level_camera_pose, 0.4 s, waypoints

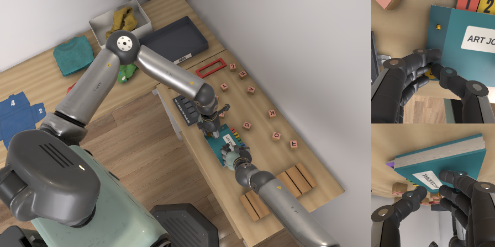R 32 1038 401, -13 74 66, -98 2 -21, 16, tips 0 -18 145, 23 17 146, 0 16 146, -23 16 147. L -51 1050 492, 0 100 0, 52 0 -86, 1, tips 0 6 141, 23 2 142, 0 -13 147, -23 -12 147. Base. Camera 1892, -14 88 45, 99 15 0
R508759350487574566402502479016t500500500i500500500m500500500r500500500 L487762373500600500552500414001t500500500i500500500m500500500r500500500 B500500500

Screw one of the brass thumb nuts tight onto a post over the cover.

R508761350487575565402501479017i500508504 L487763372499600500484500401000t500488494i500500501m500511495r500514494 B499500500
